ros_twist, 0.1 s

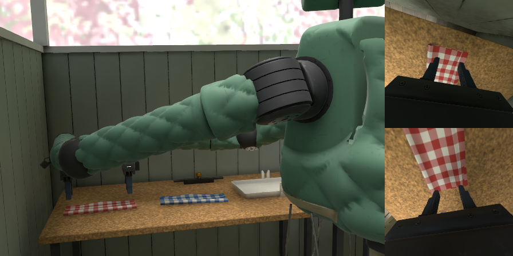R 905 198 67, 0 0 -100, 92 -39 0, 46. L 996 417 66, 0 0 -100, 92 -40 0, 46. Base. Camera -472 897 510, 79 -60 -13, -60 -80 -3

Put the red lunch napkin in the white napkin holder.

right_twist: {linear: {x: -0.115, y: 0.056, z: -0.073}, angular: {x: 0.00, y: 0.00, z: 0.00}}
right_gripper: {position: 0.046}
left_twist: {linear: {x: -0.126, y: 0.057, z: -0.074}, angular: {x: 0.00, y: 0.00, z: 0.00}}
left_gripper: {position: 0.046}
cmd_vel: {linear: {x: 0.000, y: 0.000}, angular: {z: 0.00}}
